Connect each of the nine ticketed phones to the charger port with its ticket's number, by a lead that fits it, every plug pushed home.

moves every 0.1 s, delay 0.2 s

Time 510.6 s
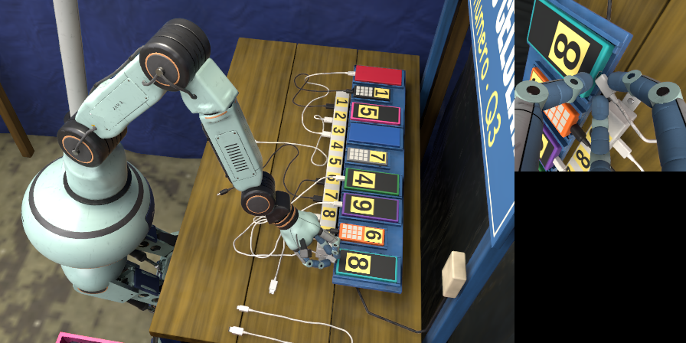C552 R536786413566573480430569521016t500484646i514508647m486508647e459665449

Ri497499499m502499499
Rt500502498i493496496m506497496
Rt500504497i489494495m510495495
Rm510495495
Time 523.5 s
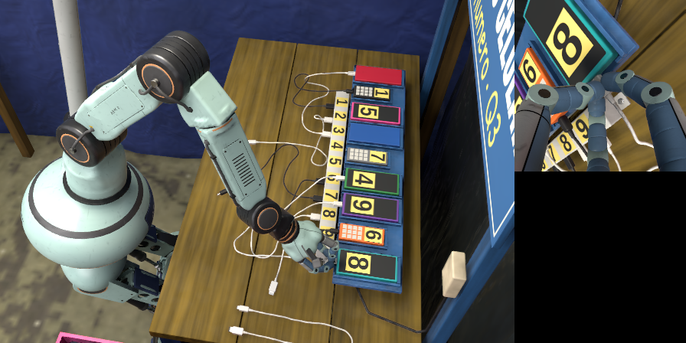C552 R536787411565576498424565501002t500496641i511503646m489502646e458667442

hold
R503500500
R501500500
R500500500
R499500501
hold
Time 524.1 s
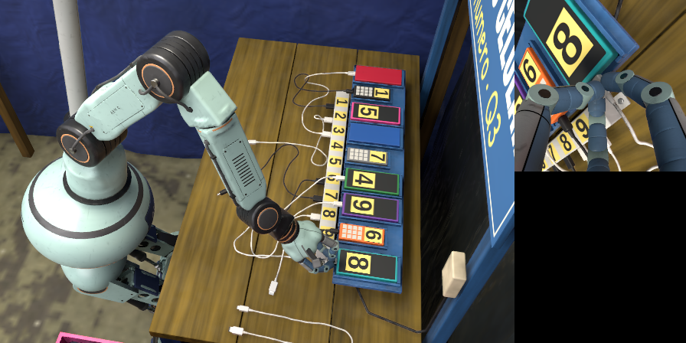C552 R536787411565576498424565501002t500496642i511502646m489502646e458667442

Ri478493487m521494487
hold
hold
R502501500
R503501499
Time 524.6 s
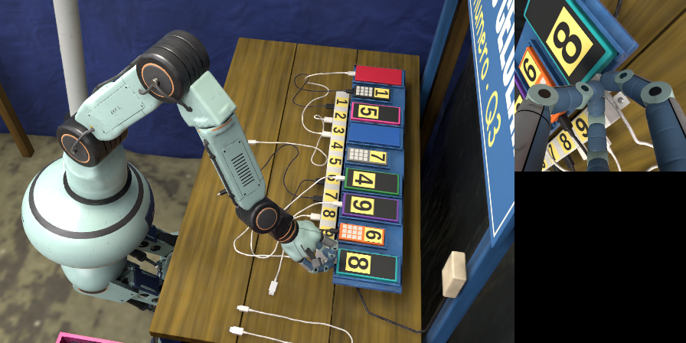C552 R536787411566575498425566501002t500496642i512502646m489502645e458667442

R503500499m522494487
Rt500503499i483494491m516495491
R501500500t500501499i494498497m506498497
R500500500t500499500i501500500m499500500
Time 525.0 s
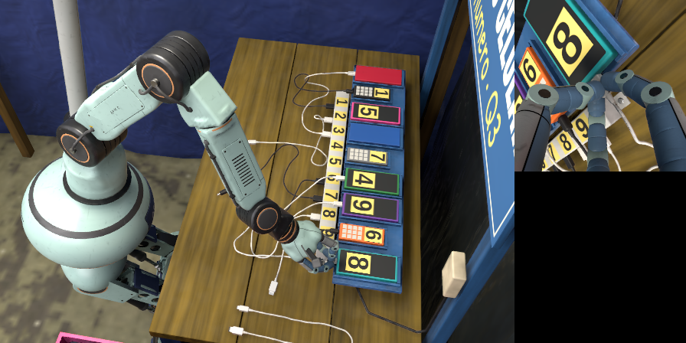C552 R536787411565576498424565501002t500496642i512502646m489502646e458667442

Rt500496500i503501500m497502500
Rt500499500i500500499m500500499
R500499500t500497501i501501500m499501500
R499498500t500495501i504503500m497503500
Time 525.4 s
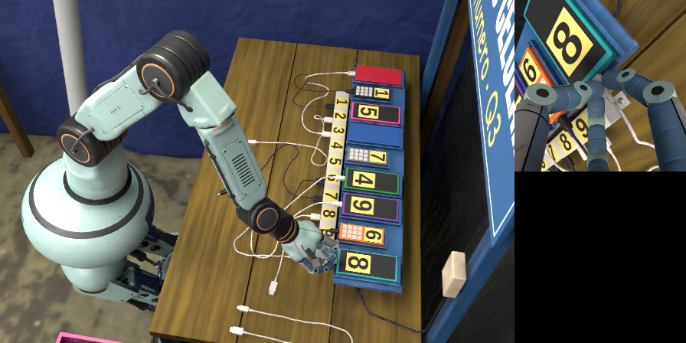C552 R536787411566576498424566501007t500494642i514503646m486503646e458667442

R498496500t500491503i505506500m496505501
R496493500500501500500t500489503i504506500m496506501
R493490500500502500500t500490503i504505500m496505501
R490487501501505501500t500492502i502503500m497504500
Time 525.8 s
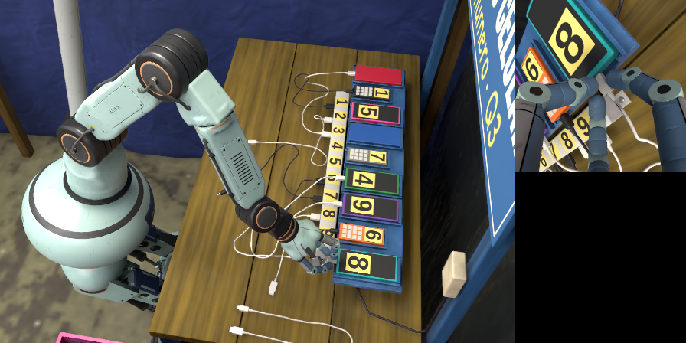C552 R535785411566575498425566502019t500486644i518508646m483507646e457665443

R488488501503510503500
R487491501504515504500
R486494501504518505500
R486496501504520506500
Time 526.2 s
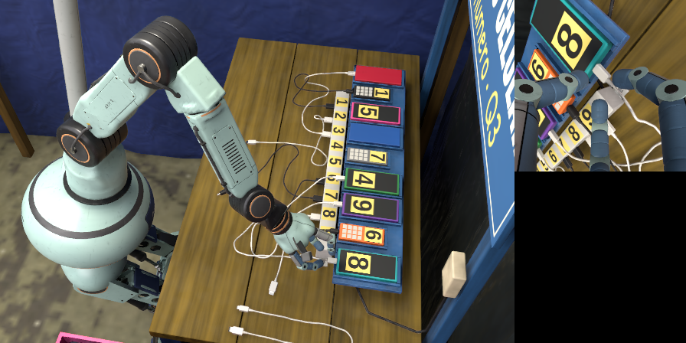C552 R529780412561578490424562518029t500478646i520511646m480511646e452660447

R487498500504519505500
R489499501504518505500
R489500501504518504500
R490500501503518504500
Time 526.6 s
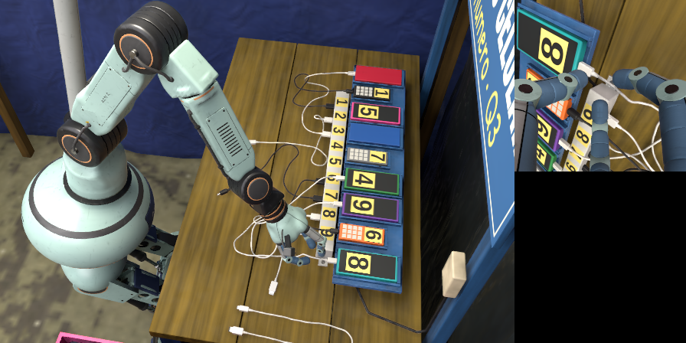C552 R524779412551584479428555544029t500478646i520511646m480511646e448657452

R490501500502518504500
R491502501502517503500
R490503501502518503500
R490503501501518502500
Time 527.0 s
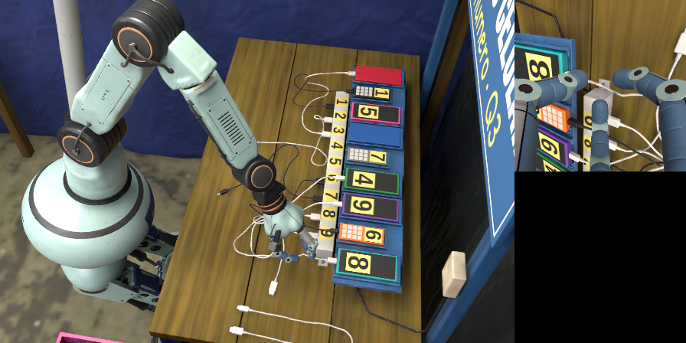C552 R519779412540587470441549564029t500478646i520511646m480511646e447656455

R491503500500519502500
R490504501500521502500
R489505501500522502500
R489506501499523502500
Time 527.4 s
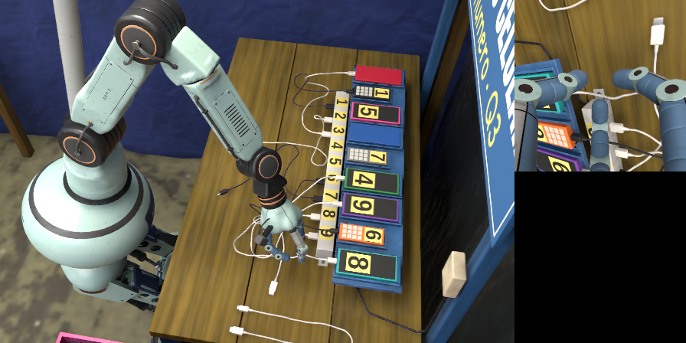C552 R515781412529588462458548577029t500478646i520511646m480511646e449657457

R489507500497525502500
R488508500496526502500
R488510501495526502500
R488512500494526502500
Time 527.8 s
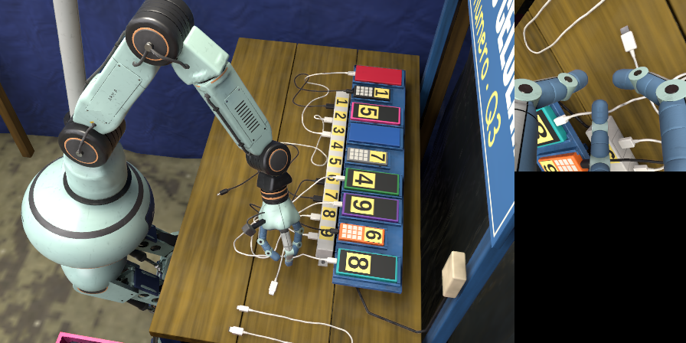C552 R508784411508586450492550586029t500478646i520511646m480511646e454659459

R490514500493523501500
R493515500493519501500
R496515500495513502500
R498514500497508502500
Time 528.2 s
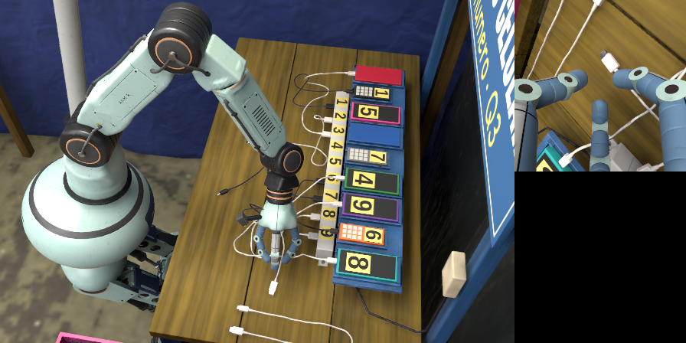C552 R504790411489581443518558579029t500478646i520511646m480511646e463666460

R499509500
R500503500
R500500500500500500500
hold
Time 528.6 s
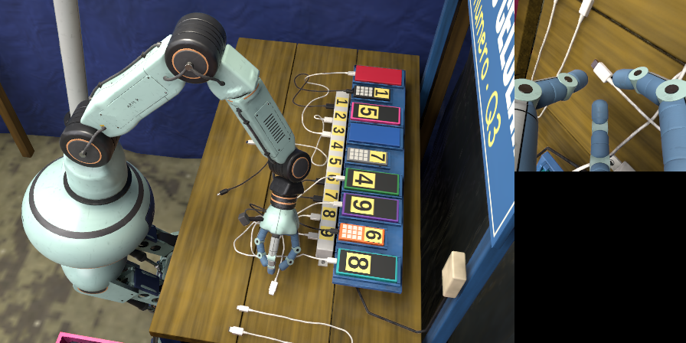C552 R503793411485580442521560577029t500478646i520511646m480511646e467670459

R500501499
R501505496499500501500
R501510492497500501500
R501513491496500501500
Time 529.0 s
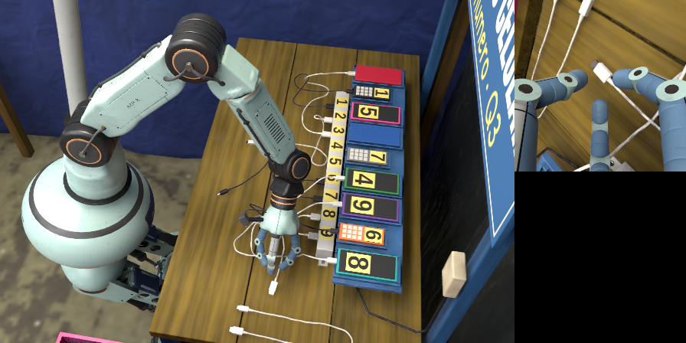C552 R504794410484579441520561576029t500478646i520511646m480511646e468671459

R502513492496501501500
R502513494496501501500
R502512495496500501500
R500510495
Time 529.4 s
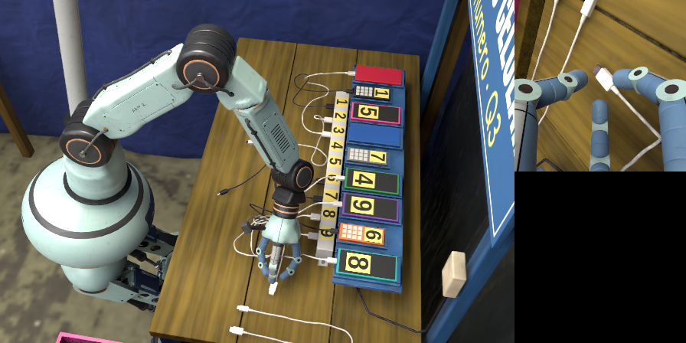C552 R504800407482575437520566572029t500478646i520511646m480511646e473677458

R499508495
R499506496
R500504497
Ri500501501
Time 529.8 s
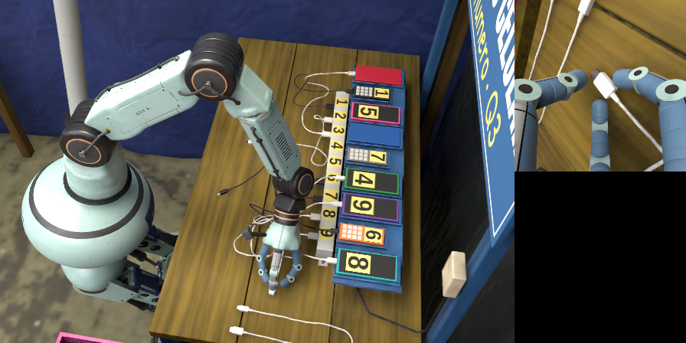C552 R504803405482574435520567572028t500478646i520510646m481510646e475680457

R499502499i500502501m499502501
Rm499503502
Ri501504501
Rt500505500i496500501m503500501
Ri497500501
R500503499t500504499i495499499m505499499
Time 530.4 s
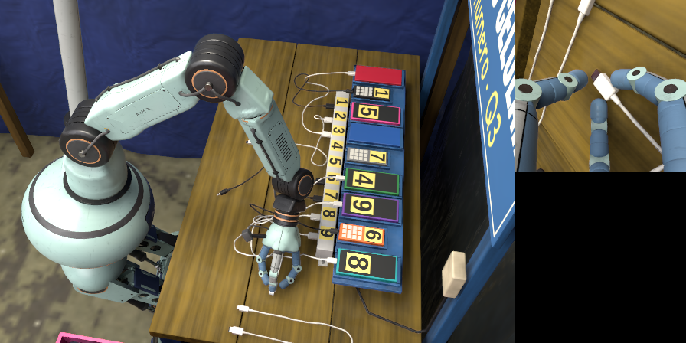C552 R504803405482574435520567572024t500480646i518509646m482509646e475681457

Rt500506498i492497497m509497497
R499503500i492497497m508497497
hold
Rt500502499
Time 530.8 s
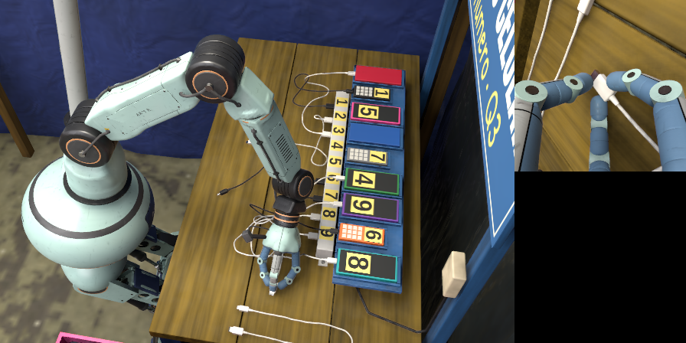C552 R504804404482574435520567572014t500486645i514506645m486506645e476681456

R500501500
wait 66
R498496496t500501500i492499497m509499497
R497491492t500506497i486495493m514495493
R496487489500498500500t500508496i483494491m517494491
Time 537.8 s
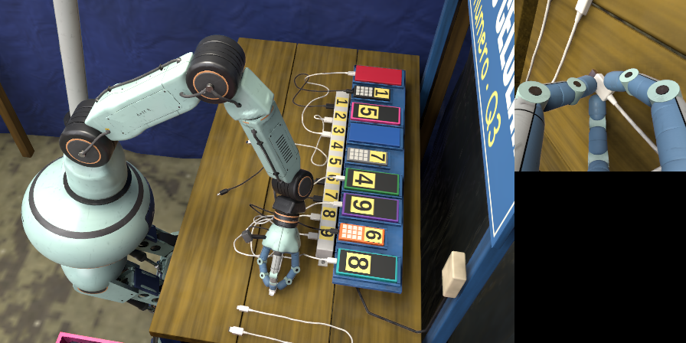C552 R504804405482574435520567572012t500488644i514505645m486505645e475681456

R495484488500497500500
R493478489500496500500
R492473490499495500500t500501499
R491468493499493500500
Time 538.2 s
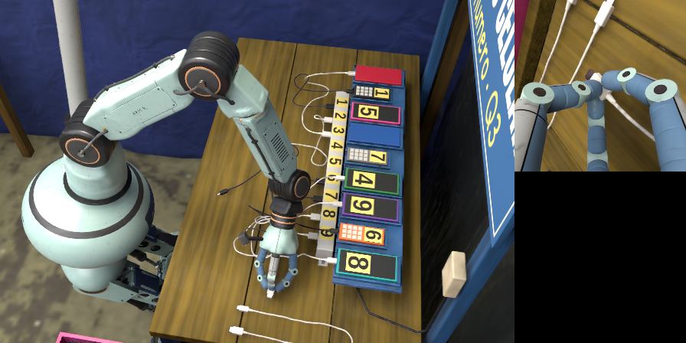C552 R502798400484574435517567572006t500494641i514502644m486503644e470674455

R492464498500492500500
R492462504500492500500
R493464509499492501500
R494465514499491501500
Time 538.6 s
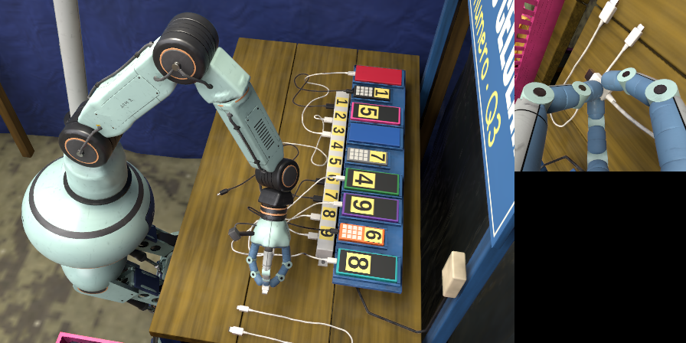C552 R498781398493574433509567574006t500494640i514502644m486502644e457662457

R495467518499490500500
R496470520499491500500
R497474520500491500500
R498478519500492500500
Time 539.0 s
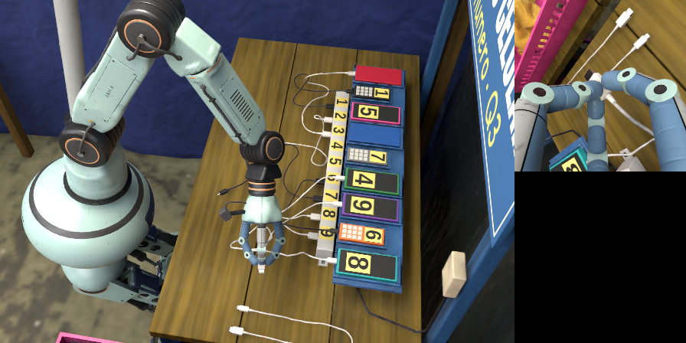C552 R496768405501573432499568573006t500494640i514502644m486502644e443653463

R498482518500493501500i483497491
R499485516500494501500
R500489513500495500500m517496491
R500494507
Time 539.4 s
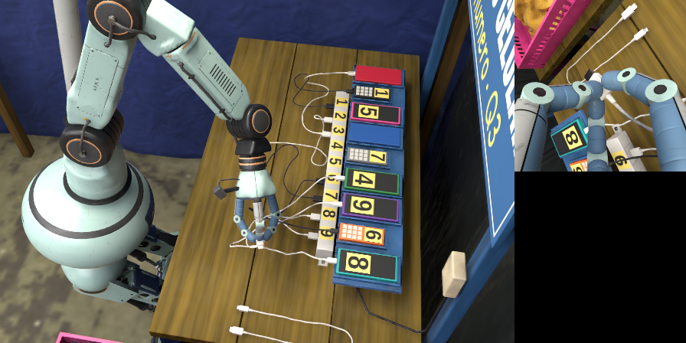C552 R495758414509573432489568572006t500494640i513502644m486502644e432648467

R500498502
Rt500500501
Rm517497491
R500499501
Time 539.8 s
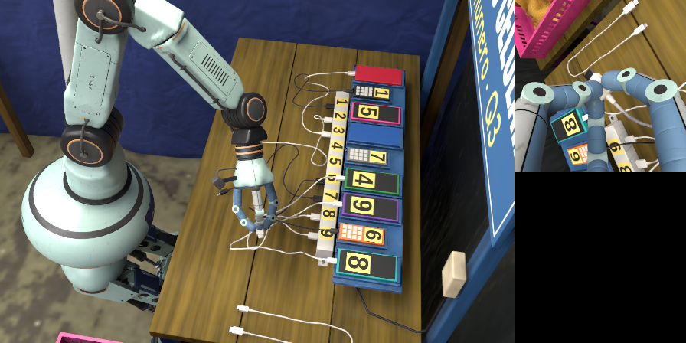C552 R496756416511573432488568572006t500494640i513502644m486502644e430647468

R500494507500498499500t500501499
R499489514500495497500
R498485521500492495500
R499482526499489494500
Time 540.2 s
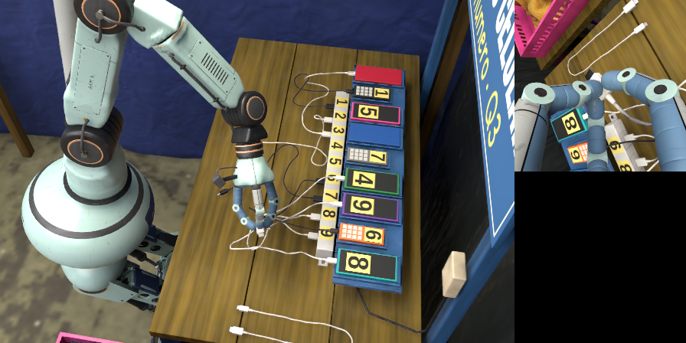C552 R496755418514573433487569572006t500494641i513502644m486502644e426646468

R500482531499487494500
R501482537500485494500
R502485540500483495500
R503490541500481495500
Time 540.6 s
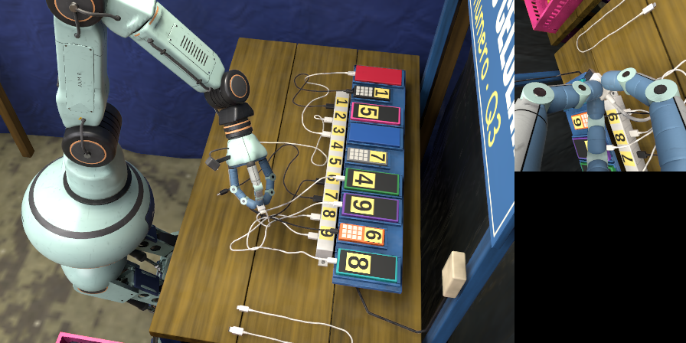C552 R496747430531570436481571568006t500494641i513502644m486502644e411643469

R504495542500481496500
R506499543499482497500
R508503542499482498500
R509507542499482499500
